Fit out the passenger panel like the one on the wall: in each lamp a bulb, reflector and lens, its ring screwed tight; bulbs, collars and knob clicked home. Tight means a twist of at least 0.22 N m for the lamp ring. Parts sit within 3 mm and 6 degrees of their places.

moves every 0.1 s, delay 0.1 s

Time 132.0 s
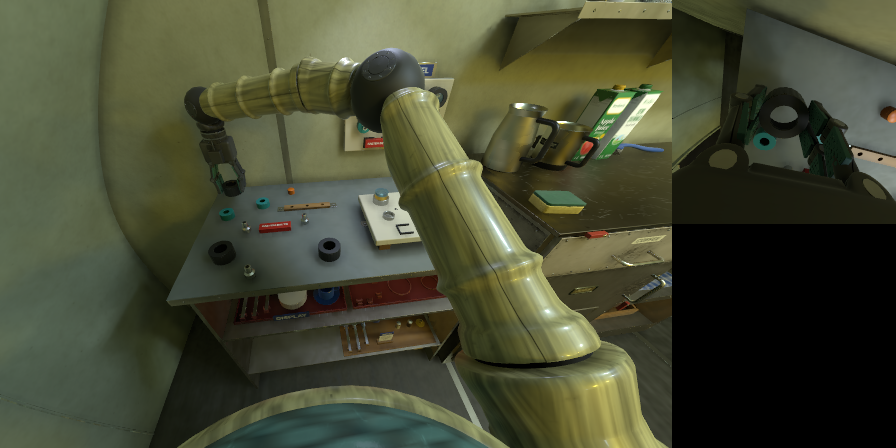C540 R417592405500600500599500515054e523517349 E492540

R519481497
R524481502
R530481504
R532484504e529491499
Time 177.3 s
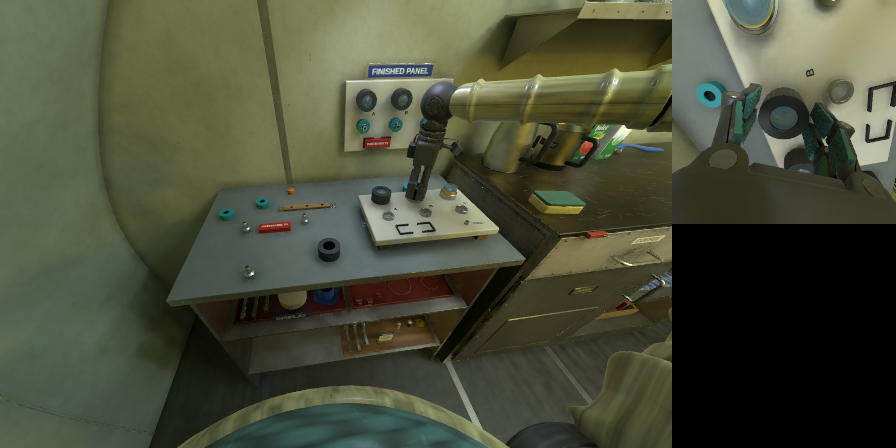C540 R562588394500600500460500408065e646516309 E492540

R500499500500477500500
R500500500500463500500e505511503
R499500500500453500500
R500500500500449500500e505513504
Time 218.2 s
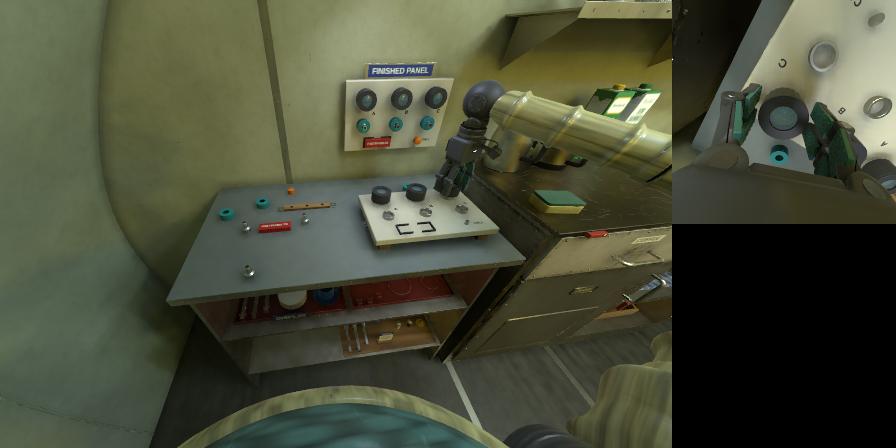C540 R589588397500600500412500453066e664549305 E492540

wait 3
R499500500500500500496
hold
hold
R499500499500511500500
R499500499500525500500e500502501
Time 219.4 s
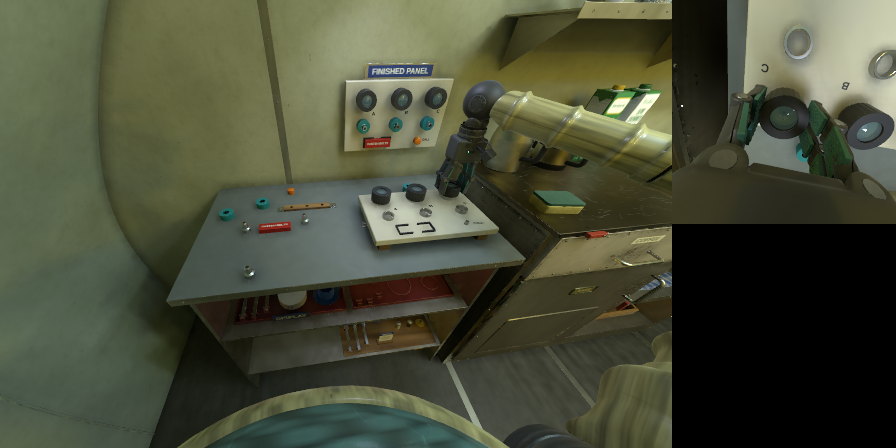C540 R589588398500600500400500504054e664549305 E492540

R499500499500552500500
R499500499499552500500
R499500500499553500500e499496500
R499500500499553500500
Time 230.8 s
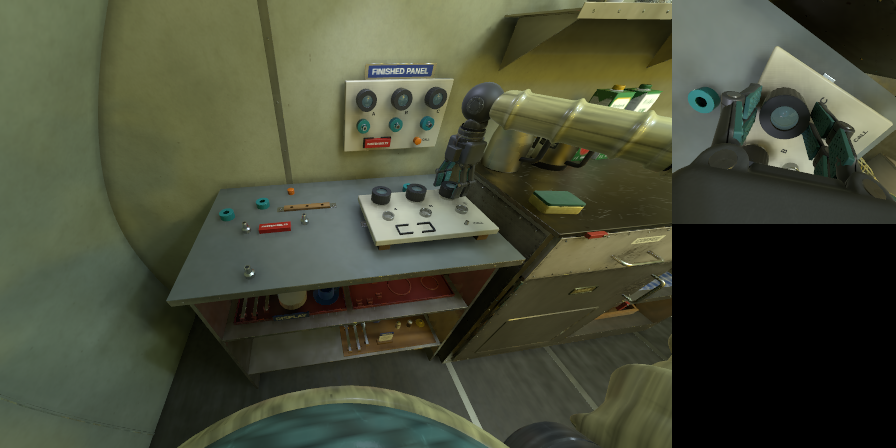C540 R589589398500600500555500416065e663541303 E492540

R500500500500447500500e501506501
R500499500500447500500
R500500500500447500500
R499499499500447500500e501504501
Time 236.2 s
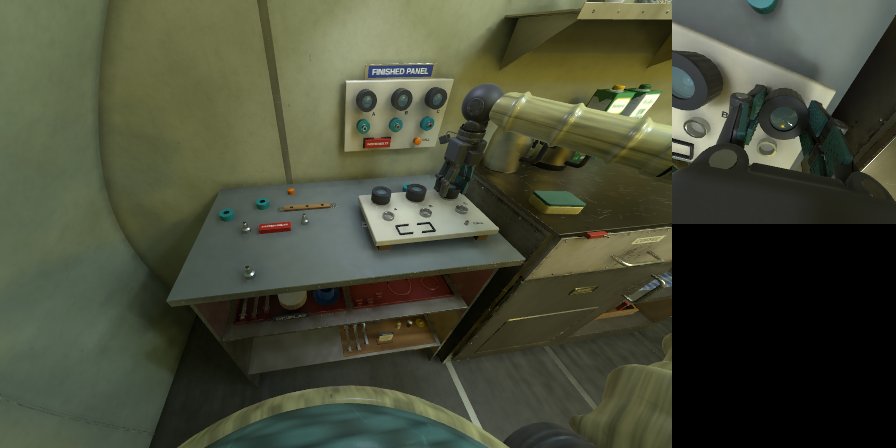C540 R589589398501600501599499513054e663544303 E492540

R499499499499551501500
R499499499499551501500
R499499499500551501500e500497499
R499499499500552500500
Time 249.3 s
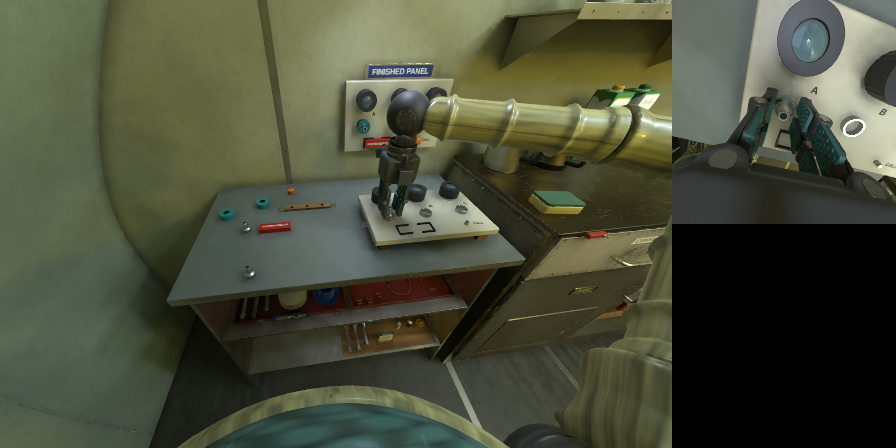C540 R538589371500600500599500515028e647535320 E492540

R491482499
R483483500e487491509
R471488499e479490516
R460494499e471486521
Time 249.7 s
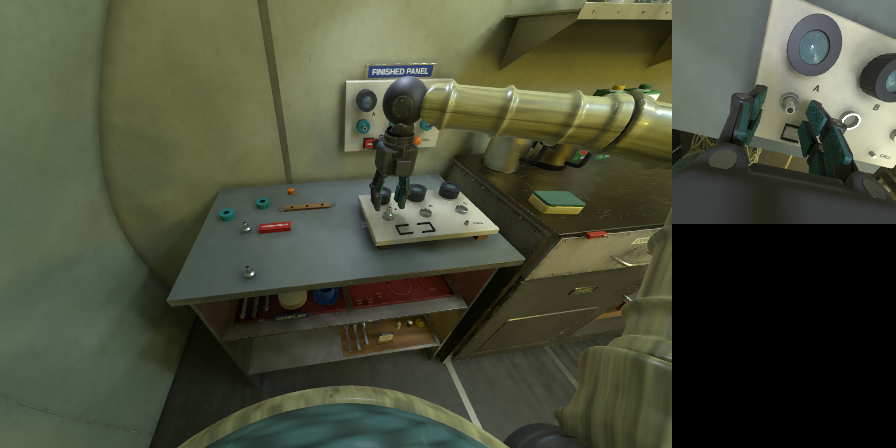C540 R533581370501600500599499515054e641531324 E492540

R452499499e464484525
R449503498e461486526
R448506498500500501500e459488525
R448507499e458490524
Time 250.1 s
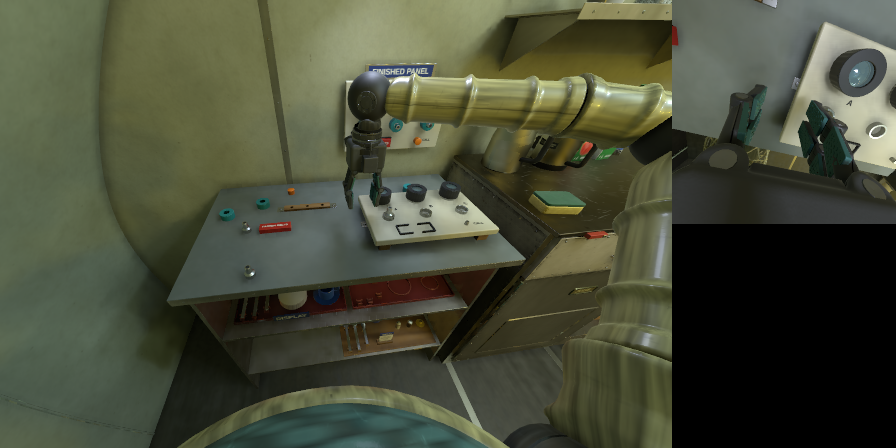C540 R515581370501600500599499515054e629526333 E492540

R448506499e457491523
R449506498e456492521
R449507498e455494520
R449506499e454495518
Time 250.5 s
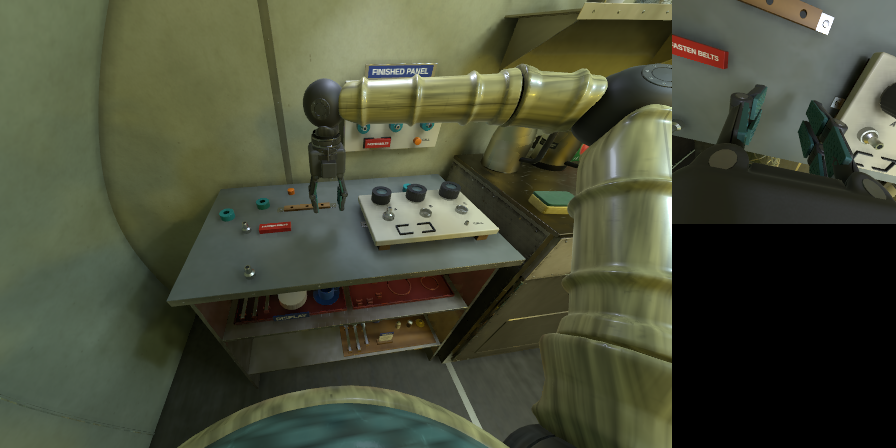C540 R490585369501600499599499515054e605521345 E492540

R448506499e453496517
R449507499e452498515
R449507499e452498513
R449507499e451500512
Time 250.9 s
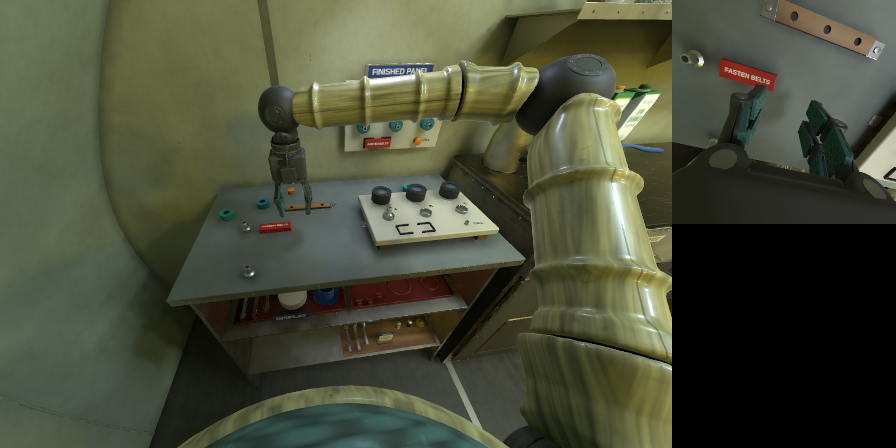C540 R471587369501600499599499515054e589519350 E492540

R449506498e452501510
R451507498e453502508
R456506499e458502506
R464504500e465502504
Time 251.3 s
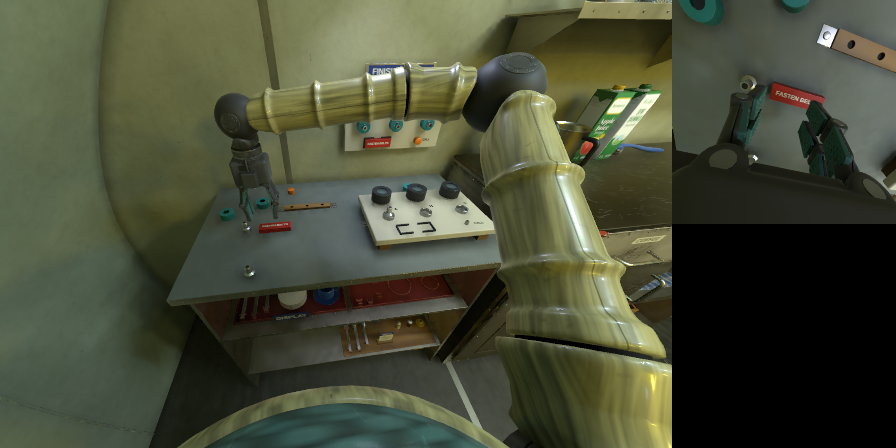C540 R447591368501600499599499515054e563520355 E492540

R475503500e476502502
R484502500e485502501
hold
R498500500
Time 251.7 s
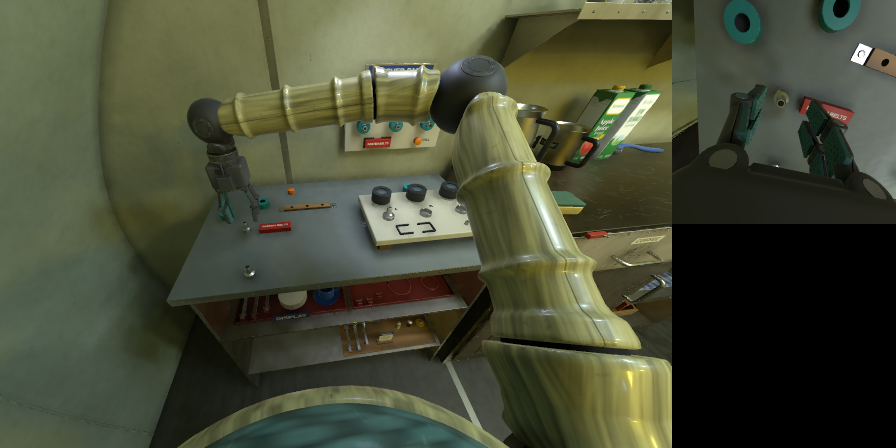C540 R437592368501600500599500515054e556520355 E492540

hold
hold
hold
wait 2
R500504500500500500484
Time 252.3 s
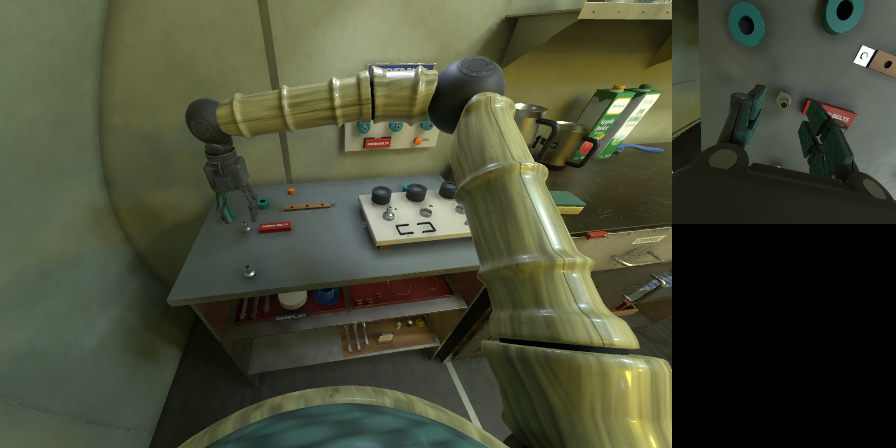C540 R437592368500600500599500515054e556520356 E492540

R500509500
R499514500
R499516500
R500514500e499508504
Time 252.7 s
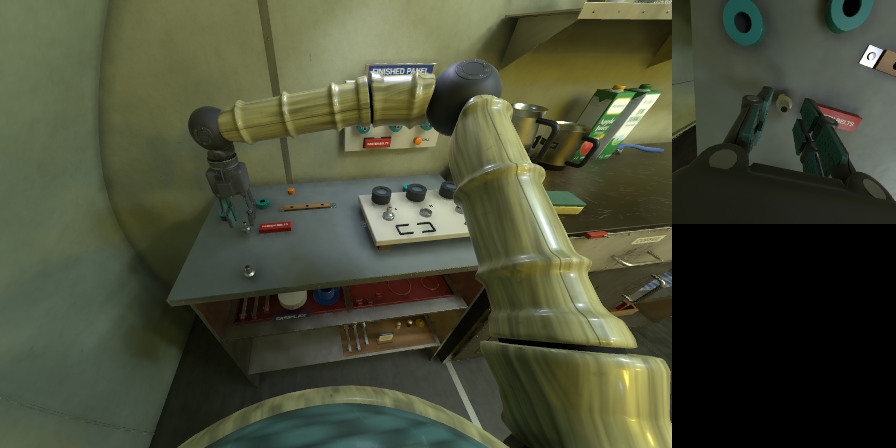C540 R436597368500600500599500515038e555522356 E492540

R500510500
R500505500
R500502499
hold
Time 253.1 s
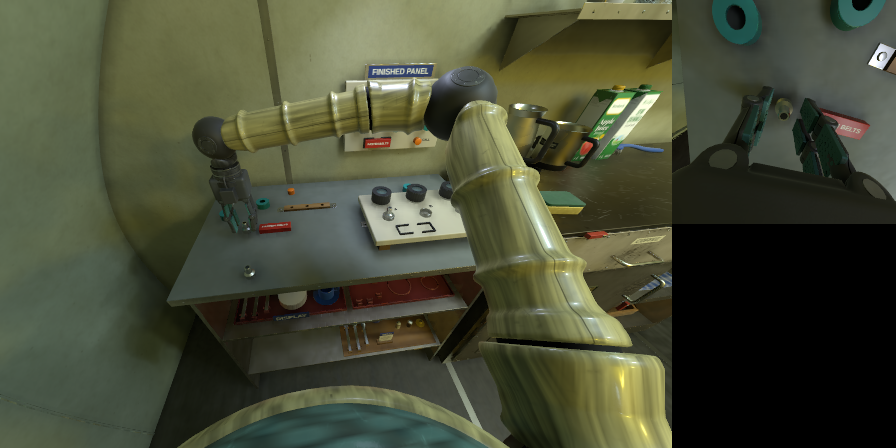C540 R437600368500600500599500515038e555524357 E492540

R500500500500500500462
hold
hold
hold
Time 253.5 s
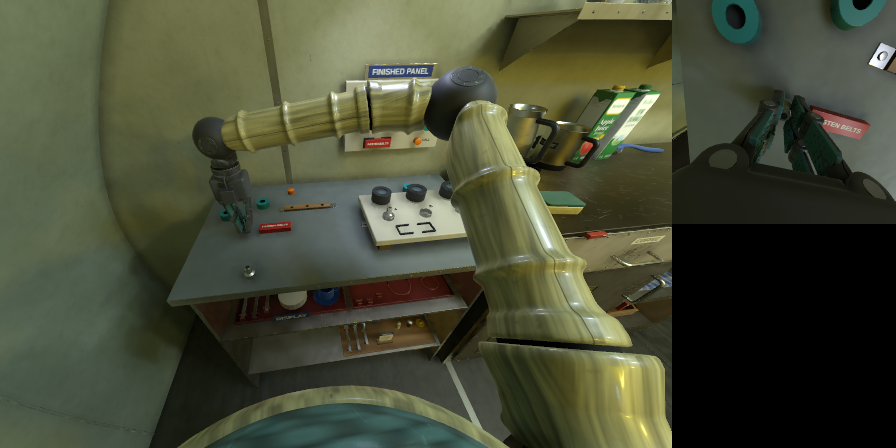C540 R437600368500600500599500515010e555524357 E492540

hold
hold
hold
hold
R501493500
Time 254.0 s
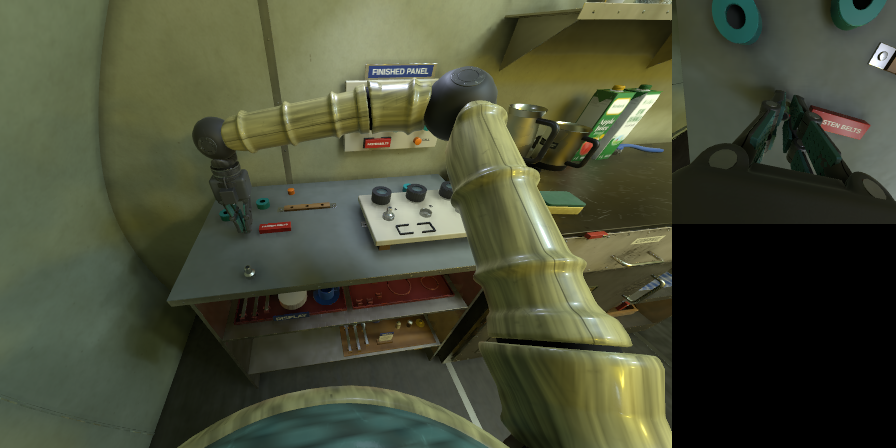C540 R437600368500600500599500515009e555524357 E492540

R504486500
R514481500e514493496
R525480501e526494496
R539481502e538493494
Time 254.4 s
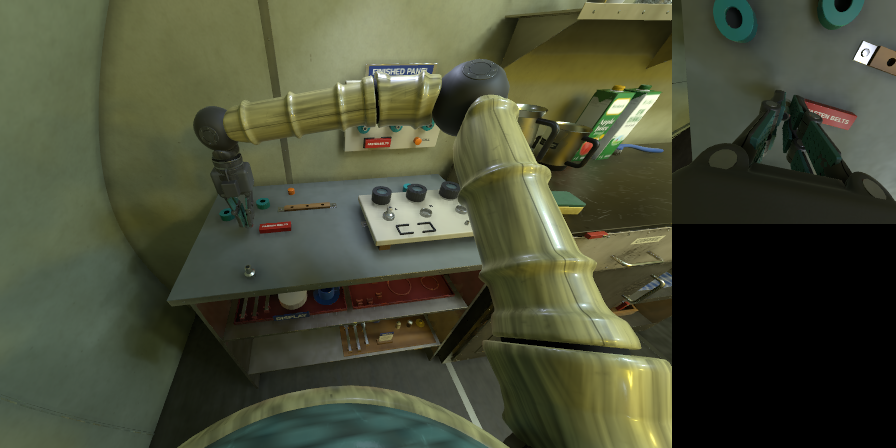C540 R441594368500600500599500515009e558521356 E492540

R547482502e546493492
R552484502e550495490
R553486503e549498489
R553488503e550500487
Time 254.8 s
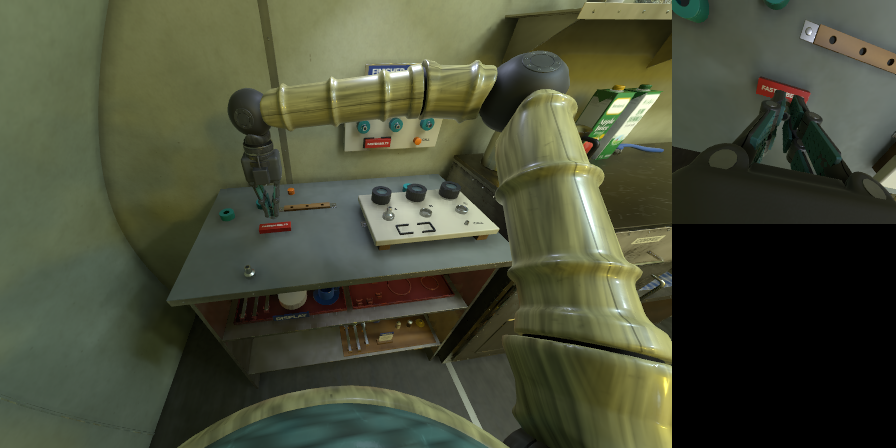C540 R461587369499600500599501515009e577519353 E492540

R553489503e549501485
R554489502e549501483
R554490502e549504482
R554491503e548506481
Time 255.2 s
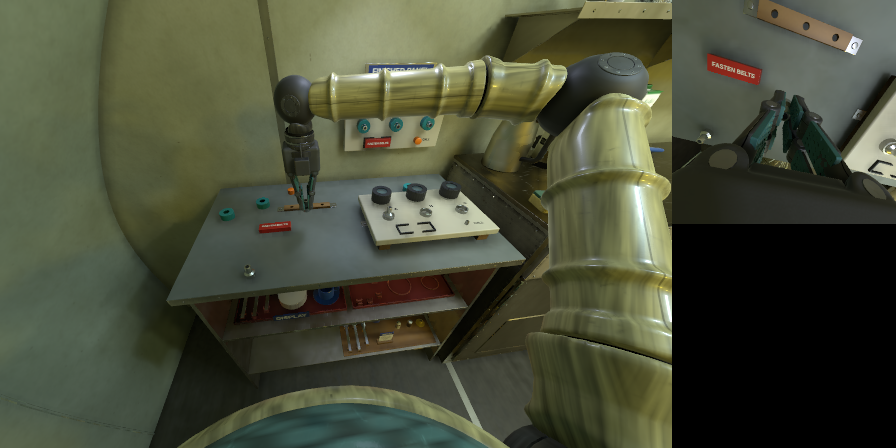C540 R484582370499600500599501515009e599519346 E492540

R554491503e546507479
R554491503e545508477
R554492502e544510476
R554493503e543511475
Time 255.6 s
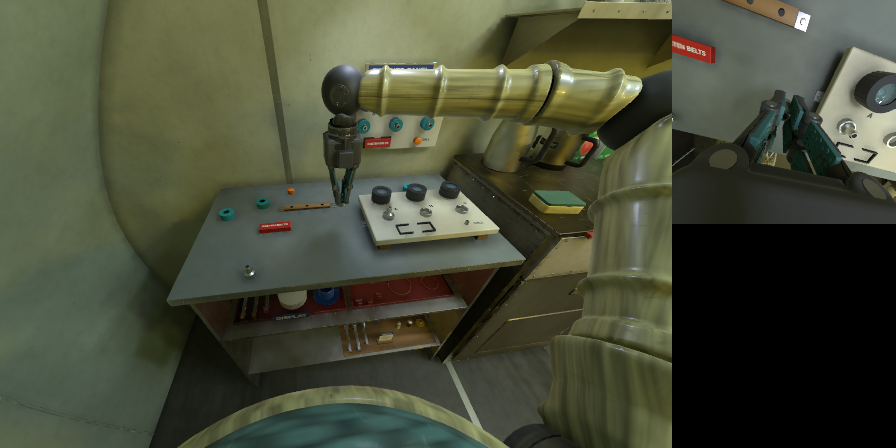C540 R507578371499600500599501515009e620522337 E492540

R555493503e541512474
R555494503e539514473
R555495503e538516472
R554497503e536517472
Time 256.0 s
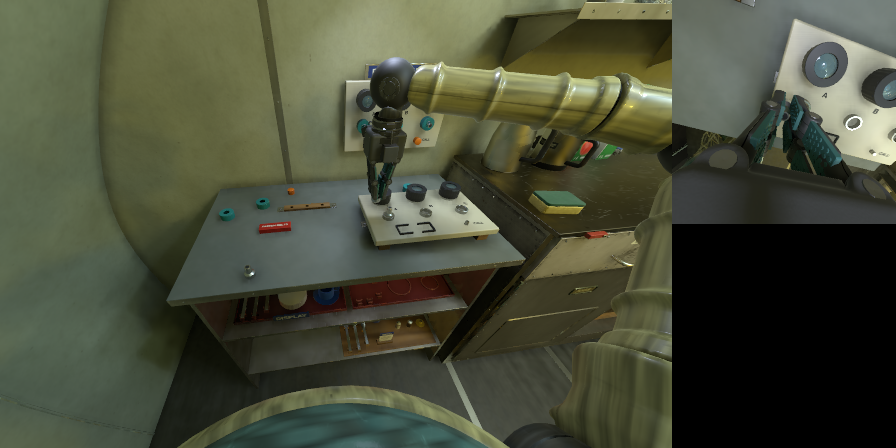C540 R530576372499600500599501515009e639528326 E492540

R554499503e534518472
R552502503e531520473
R549506503e528520474
R540511502e522519479
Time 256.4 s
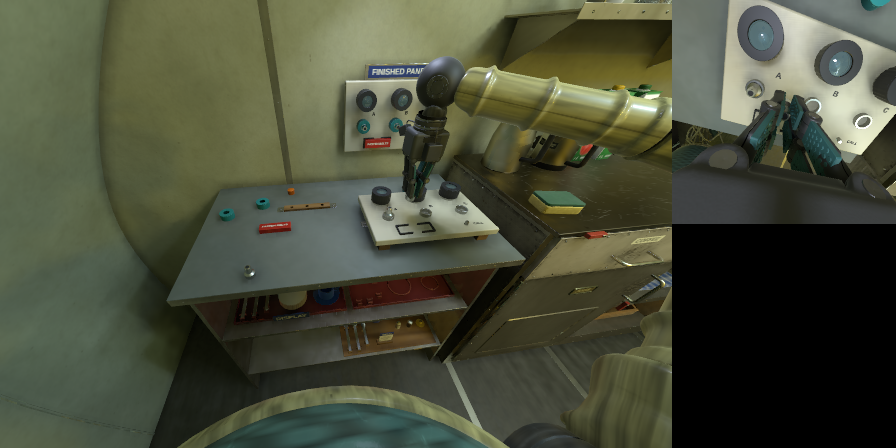C540 R556577374499600500599501515009e657539310 E492540

R530514502
R517515501
R508513500
R502508500
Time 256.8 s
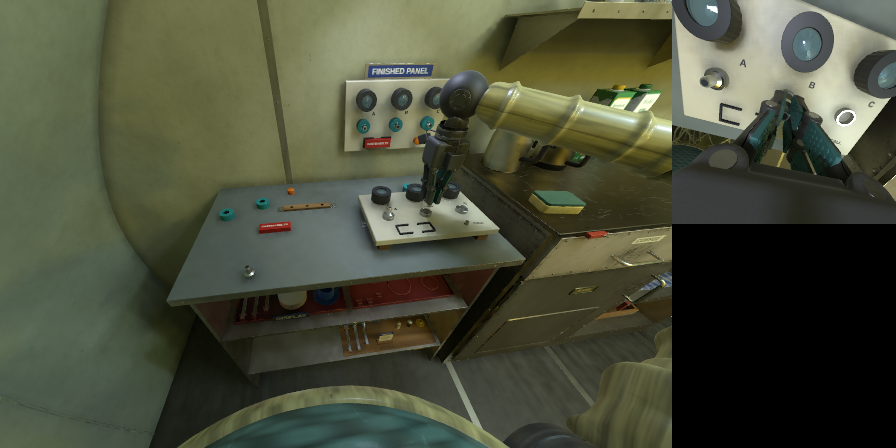C540 R565583374500600500599500515009e662544305 E492540

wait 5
R499499500
hold
hold
hold
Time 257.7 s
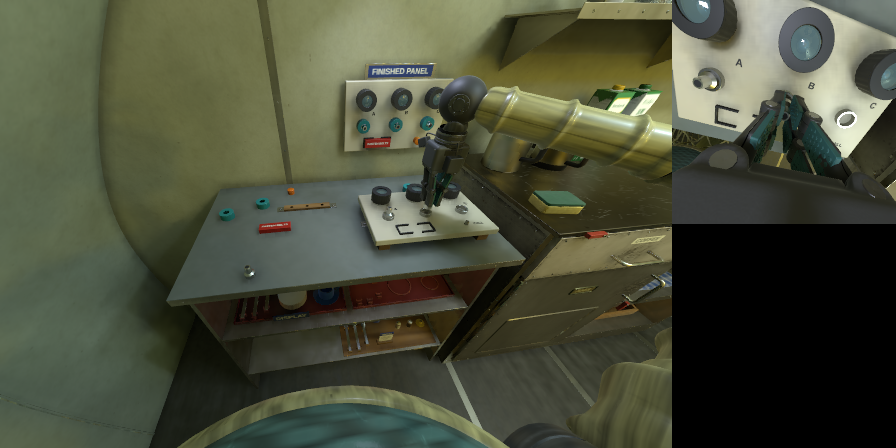C540 R565583374500600500599500515009e662544305 E492540

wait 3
R499504500
R499509500
R499510500
R500508500
R500506500
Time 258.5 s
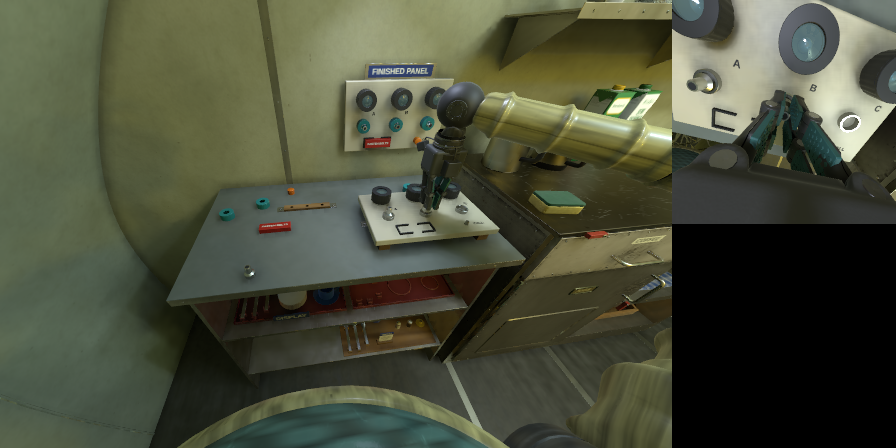C540 R564587374500600500599500515009e662545305 E492540

R500506500
R499504500
hold
hold
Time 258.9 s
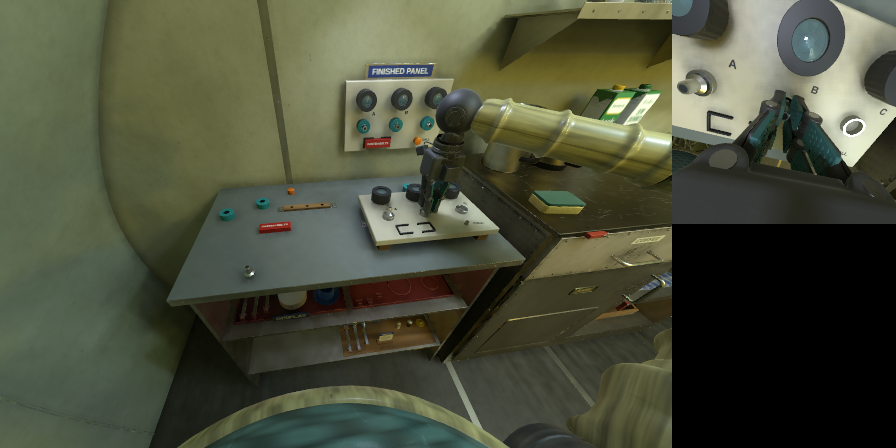C540 R565589374500600500599500515009e662545305 E492540

hold
R500500500500500500519
hold
hold
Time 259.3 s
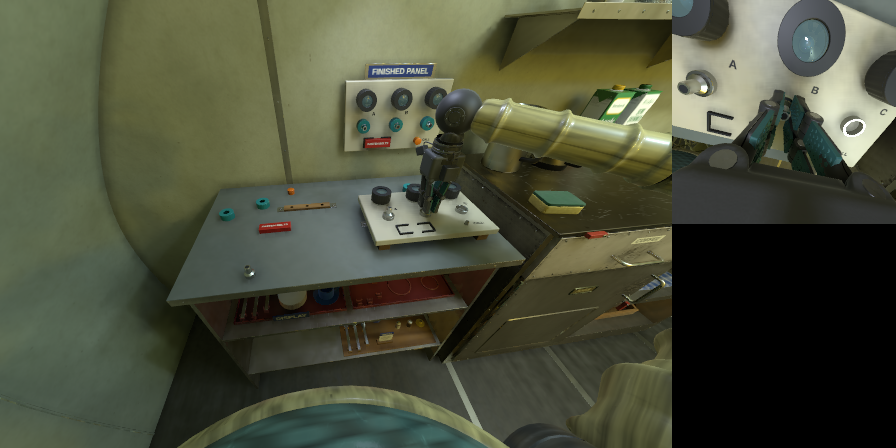C540 R565589374500600500599500515019e662546305 E492540

hold
R499499499
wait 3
R499492500
R497484499500500500526
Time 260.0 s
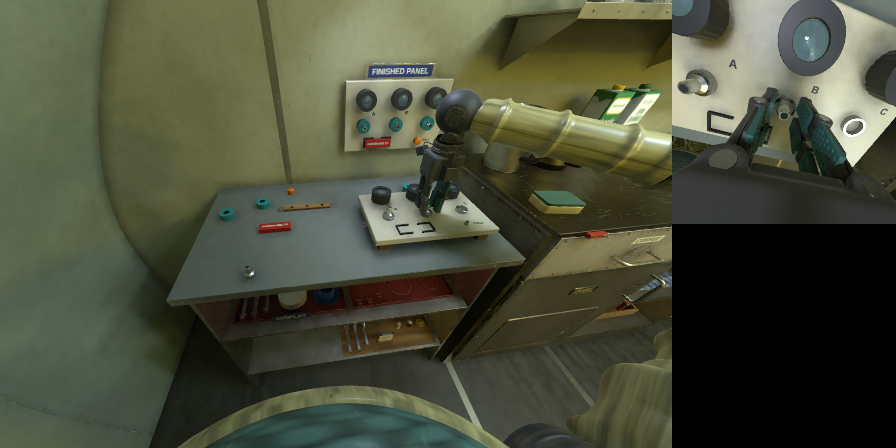C540 R565589374500600500599500515028e662545305 E492540

R490480496e494492505
R481480492e491490509
R468485487e485485514
R457490483e480481518
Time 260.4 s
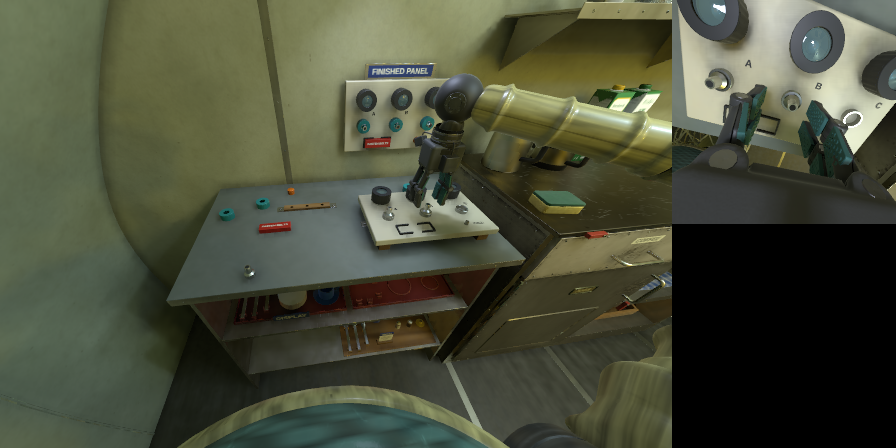C540 R559581372500600500599500515054e658540309 E492540

R450495480e476481522
R449499479e474481523
R448503479e472481524
R448505480e469482525
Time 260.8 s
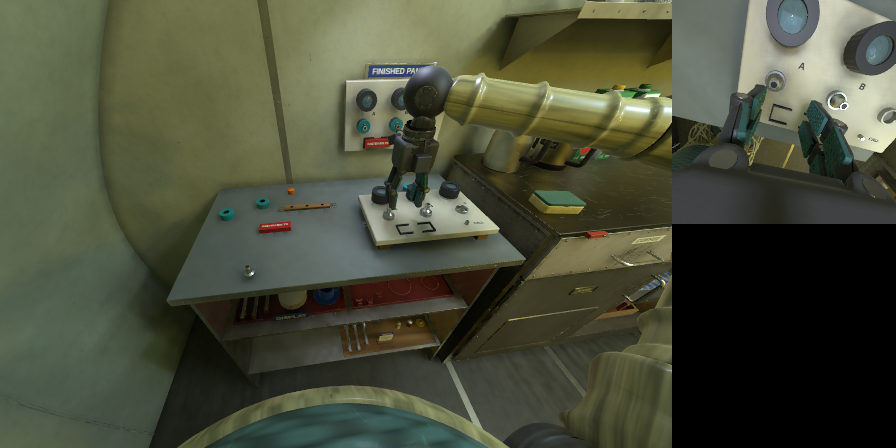C540 R541579365501600500599499515054e650534316 E492540

R448507480e466482525
R448507479e464483525
R448507479e463483524
R448507479e459484524
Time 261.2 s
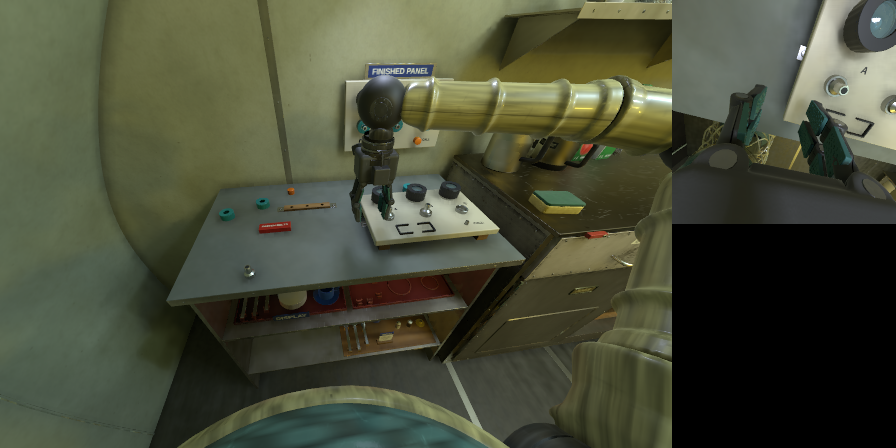C540 R519582356501600500599499515054e635525327 E492540

R448508479e456484523
R448507480e454485522
R449507480e452486521
R448508480e450488520
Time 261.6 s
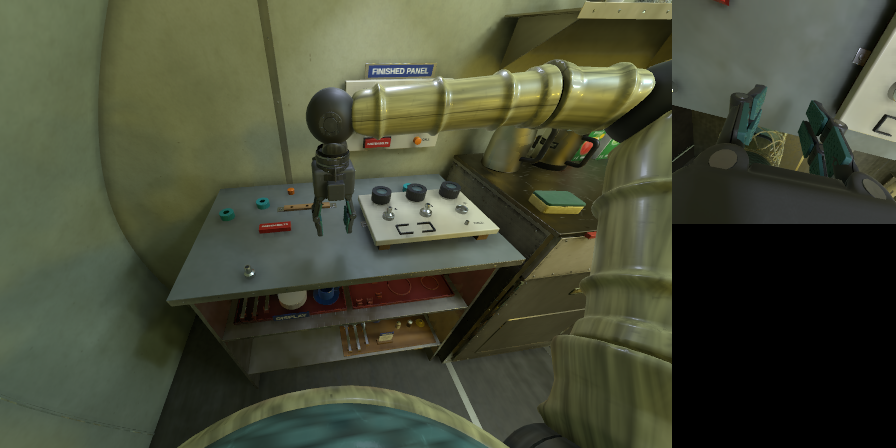C540 R497585347501600500599499515054e616518337 E492540

R448508479e448489518
R448507479e447490515
R448507480e446490513
R449507480e446492511
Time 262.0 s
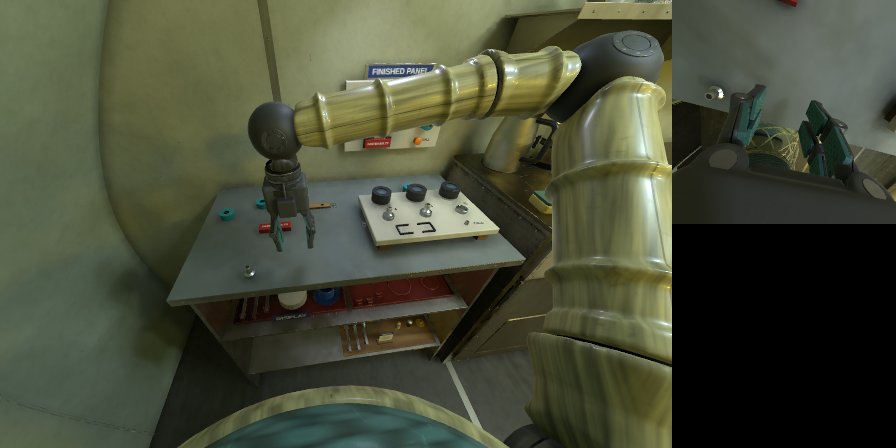C540 R472588337501600500599499515054e587511346 E492540

R454506482e451494508
R461506484e458497506
R472504489e471498504
R482502494e482499502
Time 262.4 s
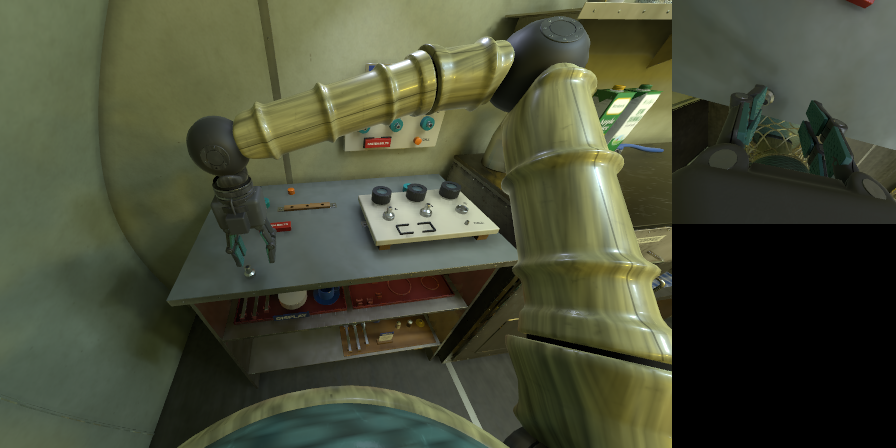C540 R454591329501600500599499515054e569509349 E492540

R492501498
hold
R500500500
hold
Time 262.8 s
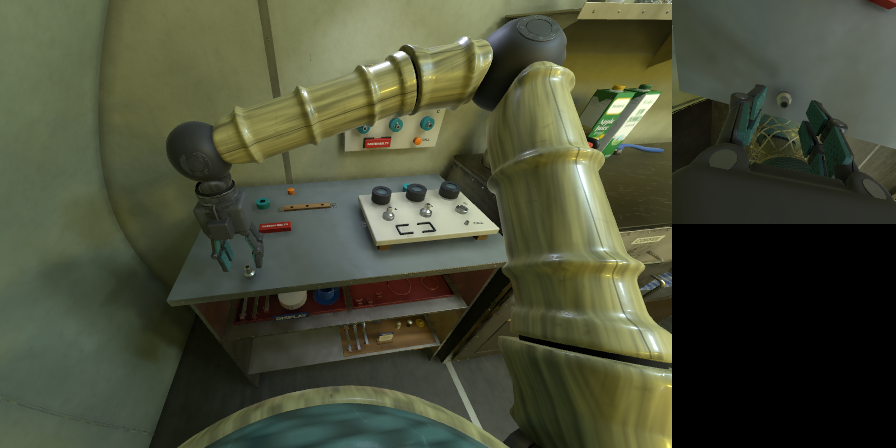C540 R451592328500600500599500515054e567509349 E492540

hold
hold
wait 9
R500505500500500500484
R500510500
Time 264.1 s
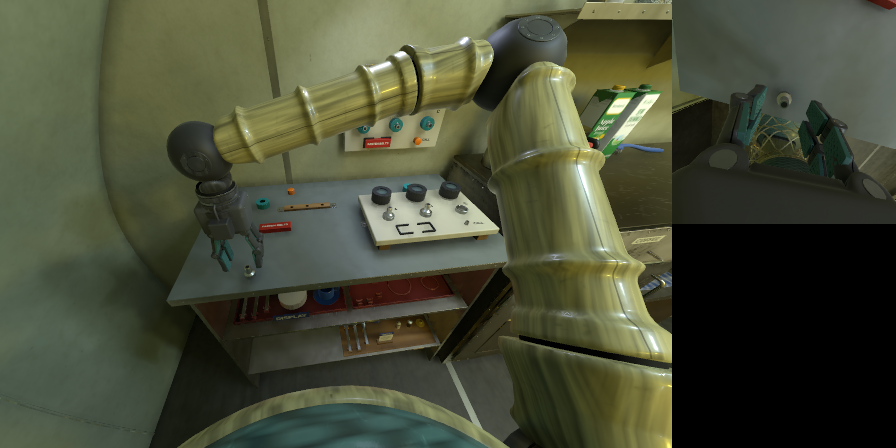C540 R451592328500600500599500515054e567509349 E492540

R500515500
R500516500e497508505
R500514500
R500510500
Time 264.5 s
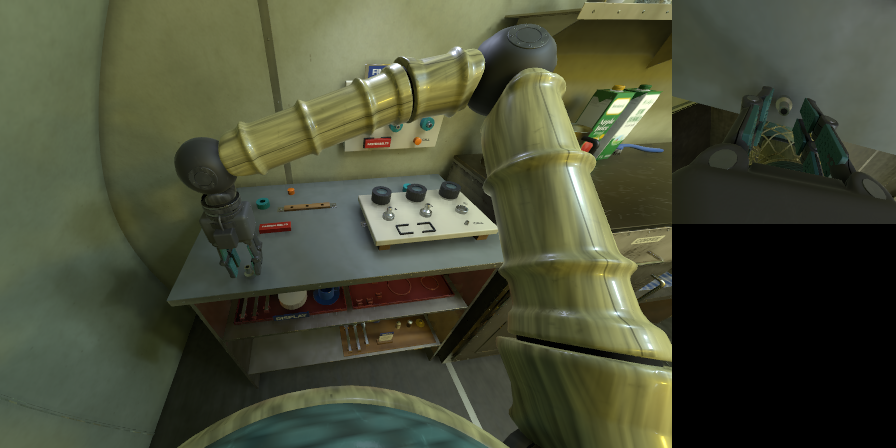C540 R451599328500600500599500515038e566512351 E492540

R500505499
R500502499
hold
R500500500500500500462
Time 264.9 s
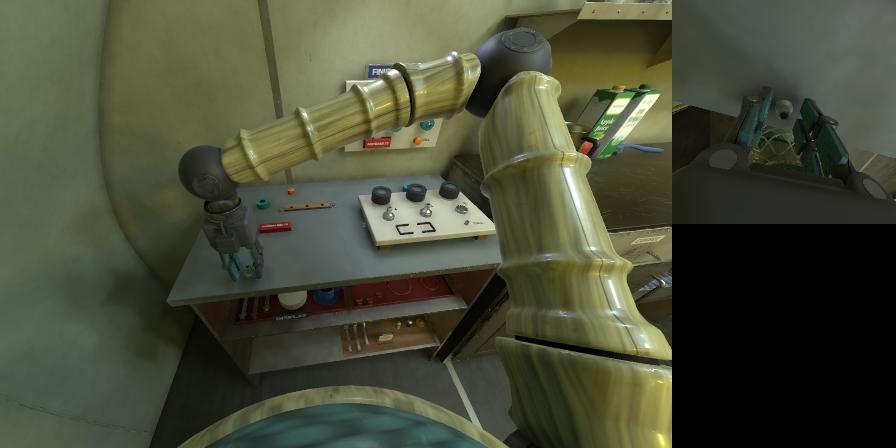C540 R451600328500600500599500515038e565512351 E492540

hold
hold
hold
hold
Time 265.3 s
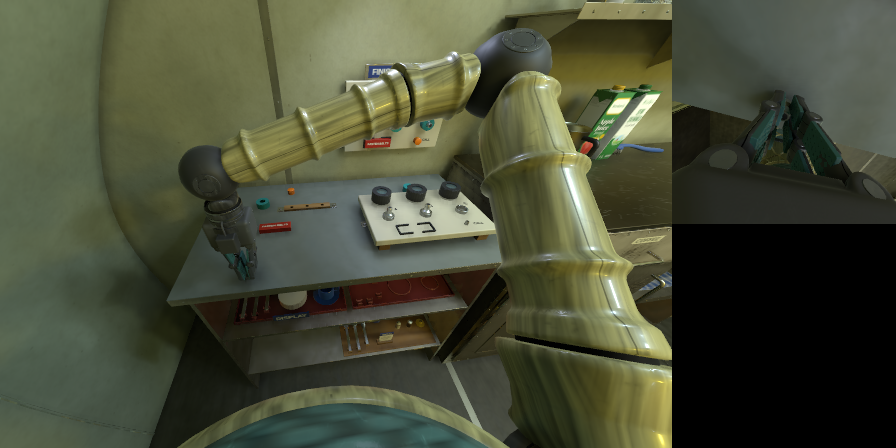C540 R451600328500600500599500515009e565512351 E492540

hold
R502496501
R505492502
R514491505e517500498
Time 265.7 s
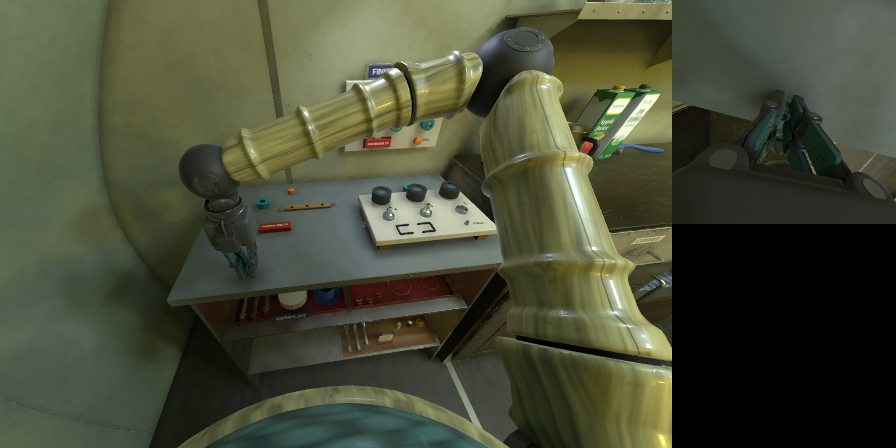C540 R452599329500600500599500515009e566512351 E492540

R524493508e528502497
R536493512e540503495
R544490515e549504492
R548489517e554505489
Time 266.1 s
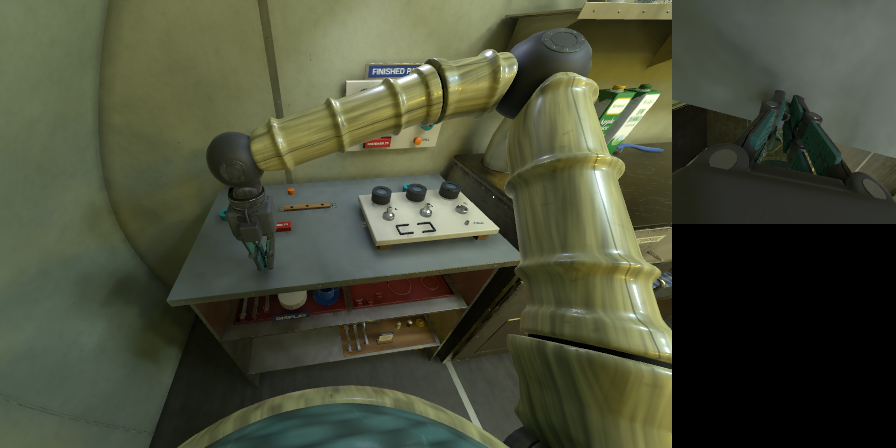C540 R464596333500600500599500515009e578513349 E492540

R550489518e554507486
R550489517e554508484
R550489517e553509481
R551489518e551510479
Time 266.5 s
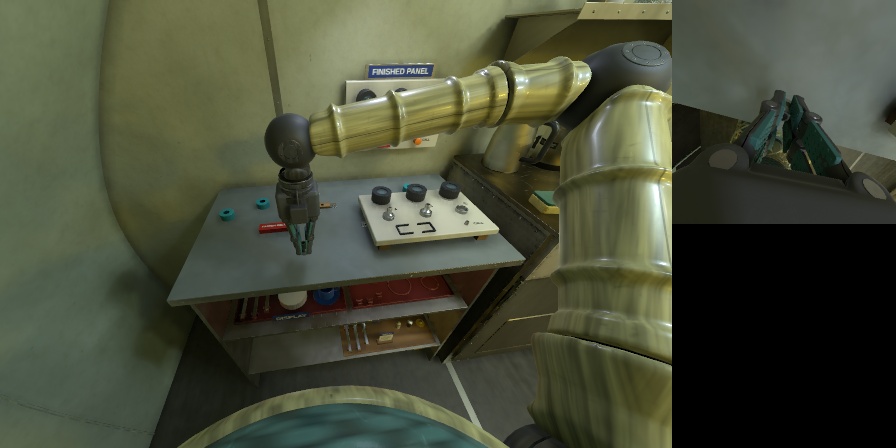C540 R487591341499600500599501515009e607517341 E492540

R551488518e550512478
R550489518e547513477
R550490518e545514476
R550489518e543514474
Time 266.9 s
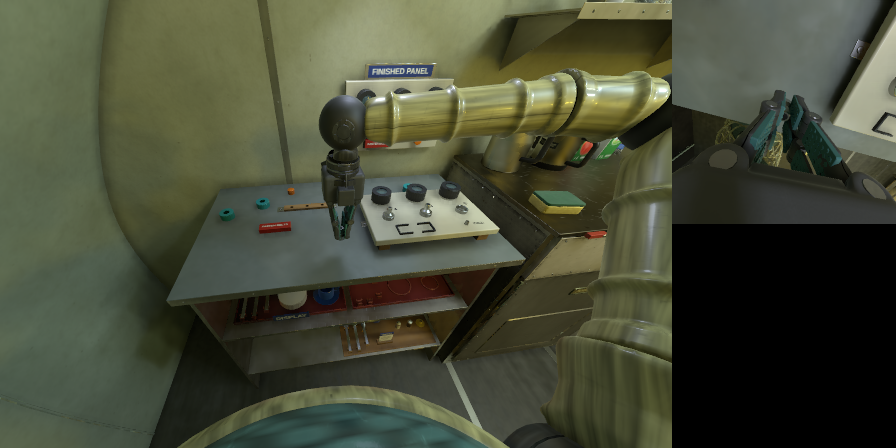C540 R506586348499600500599501515009e624521334 E492540

R550488517e540514473
R550489517e538517473
R551489518e535518474
R551490519e532517474
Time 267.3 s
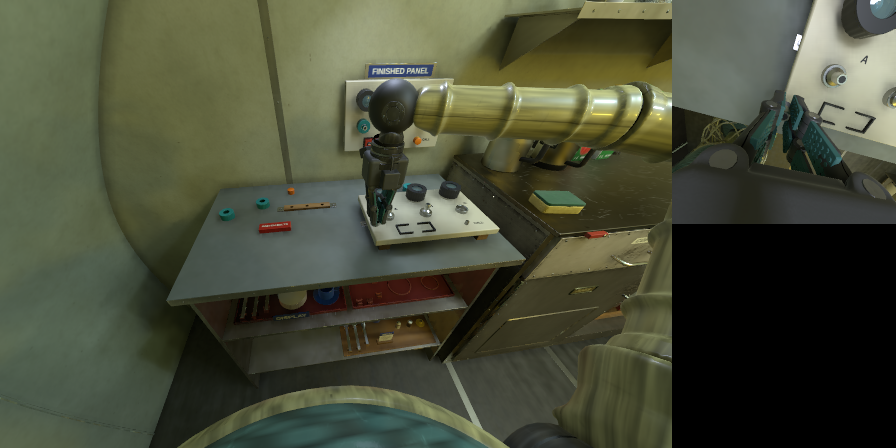C540 R531581356499600499599501515009e646530319 E492540

R551490518e529517474
R550491518e527517475
R550491519e525517476
R551493519e522517477
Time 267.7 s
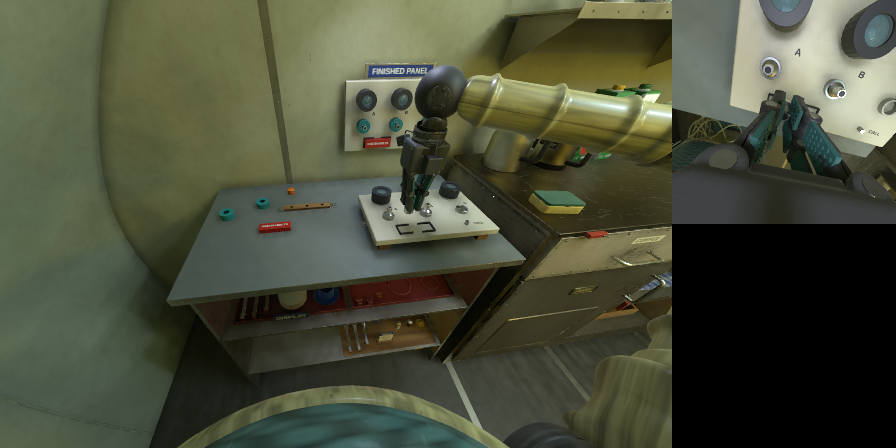C540 R553577364499600499599501515009e658538308 E492540

R551494518e520518478
R551496518
R551498518
R548501518
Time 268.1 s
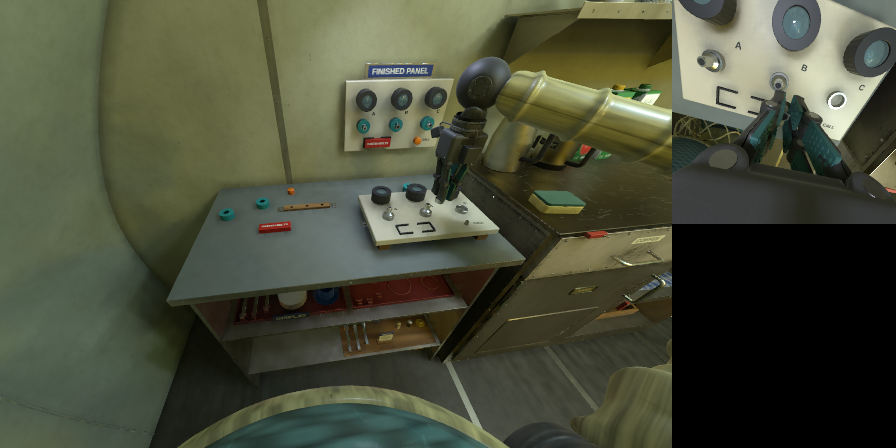C540 R575576372499600499599501515009e666546298 E492540

R543505516
R534510513
R525514509
R515514506
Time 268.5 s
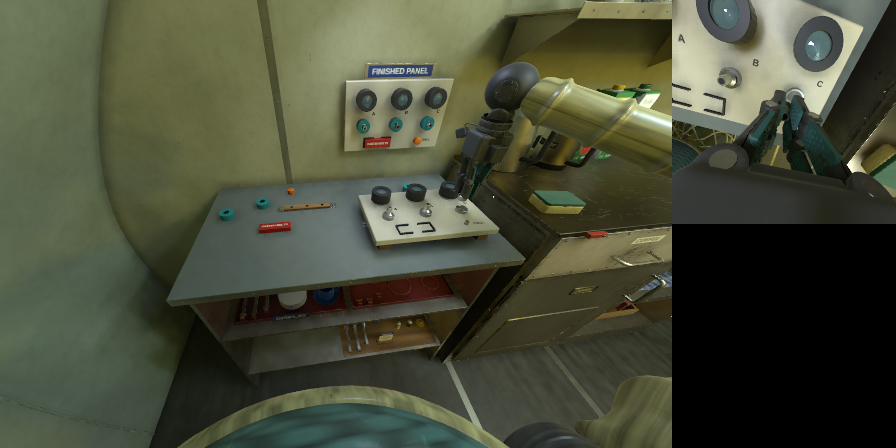C540 R589579377499600499599501515009e670550293 E492540

R507512503e503509498
R501507501
hold
hold
